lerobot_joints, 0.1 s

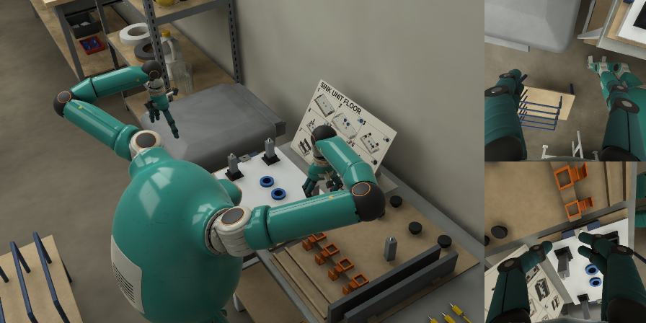R joints 108 71 -83 118 -73 84 95, 397 -178 1027, -1 1 -100, -89 45 1, 39, tips 0 -29 145, 12 28 146, -12 27 146. L joints 101 135 -78 131 -66 93 -71, 221 454 1076, 0 0 -100, 0 -100 0, 126, tips 0 75 145, 12 -74 147, -12 -74 147. Torso joints 471. Base. Camera -446 -987 2158, 44 63 -64, 77 -63 -9
{"right_j1.pos": 108.3, "right_j2.pos": 70.8, "right_j3.pos": -83.0, "right_j4.pos": 117.6, "right_j5.pos": -72.8, "right_j6.pos": 83.6, "right_j7.pos": 95.5, "right_grip.pos": 31, "right_thumb_x.pos": 0.0, "right_thumb_y.pos": -28.6, "right_thumb_z.pos": 144.9, "right_index_x.pos": 11.5, "right_index_y.pos": 27.9, "right_index_z.pos": 146.3, "right_middle_x.pos": -11.5, "right_middle_y.pos": 27.5, "right_middle_z.pos": 146.4, "left_j1.pos": 100.7, "left_j2.pos": 135.0, "left_j3.pos": -78.3, "left_j4.pos": 131.4, "left_j5.pos": -66.1, "left_j6.pos": 93.4, "left_j7.pos": -70.7, "left_grip.pos": 100, "left_thumb_x.pos": 0.0, "left_thumb_y.pos": 75.1, "left_thumb_z.pos": 145.4, "left_index_x.pos": 11.5, "left_index_y.pos": -74.1, "left_index_z.pos": 146.5, "left_middle_x.pos": -11.5, "left_middle_y.pos": -74.1, "left_middle_z.pos": 146.5, "t1.pos": 471.4, "forward.pos": 0.0, "left.pos": 0.0, "turn_left.pos": 0.0}

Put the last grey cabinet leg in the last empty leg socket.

{"right_j1.pos": 107.9, "right_j2.pos": 71.5, "right_j3.pos": -83.1, "right_j4.pos": 117.4, "right_j5.pos": -73.0, "right_j6.pos": 83.7, "right_j7.pos": 94.5, "right_grip.pos": 32, "right_thumb_x.pos": 0.0, "right_thumb_y.pos": -29.6, "right_thumb_z.pos": 144.9, "right_index_x.pos": 11.5, "right_index_y.pos": 28.0, "right_index_z.pos": 146.3, "right_middle_x.pos": -11.5, "right_middle_y.pos": 28.5, "right_middle_z.pos": 146.3, "left_j1.pos": 100.7, "left_j2.pos": 134.9, "left_j3.pos": -78.3, "left_j4.pos": 131.5, "left_j5.pos": -66.1, "left_j6.pos": 93.4, "left_j7.pos": -70.6, "left_grip.pos": 100, "left_thumb_x.pos": 0.0, "left_thumb_y.pos": 75.1, "left_thumb_z.pos": 145.4, "left_index_x.pos": 11.5, "left_index_y.pos": -74.1, "left_index_z.pos": 146.5, "left_middle_x.pos": -11.5, "left_middle_y.pos": -74.1, "left_middle_z.pos": 146.5, "t1.pos": 471.4, "forward.pos": 0.0, "left.pos": 0.0, "turn_left.pos": 0.0}
